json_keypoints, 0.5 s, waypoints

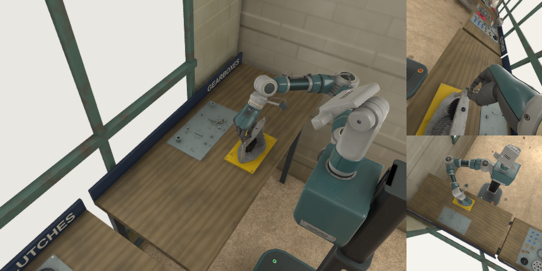R 412 -166 153, 0 0 -100, 18 98 0, 2, tips 17 36 124, 16 61 125, 7 45 62, -10 43 56, -22 42 51. Base. Camera 64 644 1091, 39 -56 -73, -82 -57 0
{"arm": {"points": [411.9, -167.0, 273.0, 410.2, -177.5, 153.0, 414.1, -155.5, 153.1], "thumb": [17.3, 35.6, 124.2], "index": [16.3, 60.7, 125.4], "middle": [6.7, 45.2, 62.3], "ring": [-10.1, 43.1, 55.5], "little": [-22.1, 42.3, 50.6]}, "base": [0.0, 0.0, 0.000]}

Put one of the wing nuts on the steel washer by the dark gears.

{"arm": {"points": [412.7, -166.3, 265.0, 410.4, -176.3, 145.0, 413.9, -156.6, 145.0], "thumb": [17.0, 47.2, 120.5], "index": [17.7, 49.9, 122.0], "middle": [6.6, 45.3, 62.2], "ring": [-10.4, 42.6, 55.7], "little": [-21.7, 42.2, 50.5]}, "base": [0.0, 0.0, 0.001]}
